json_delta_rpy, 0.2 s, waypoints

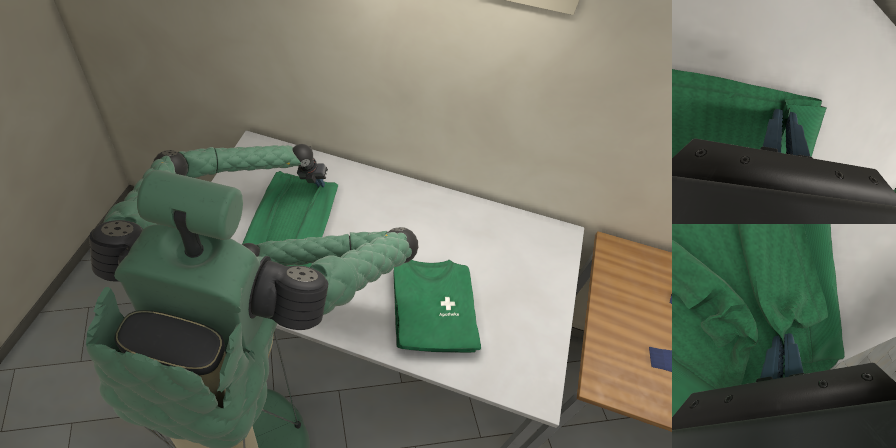R 370 -31 850, 0 -31 -95, -10 -95 31, 4. L 911 -54 845, 21 -30 -93, 2 -95 31, 8. Base. Camera -559 -487 2609, 58 14 -80, 27 -96 2

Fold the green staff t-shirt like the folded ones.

{"right": {"position": {"x": -0.1, "y": 0.0, "z": -0.1}, "rotation": {"roll": -0.2, "pitch": 0.0, "yaw": 0.0}, "grip": 0.30}, "left": {"position": {"x": 0.0, "y": -0.1, "z": -0.1}, "rotation": {"roll": -0.1, "pitch": -0.1, "yaw": 0.0}, "grip": 0.36}}
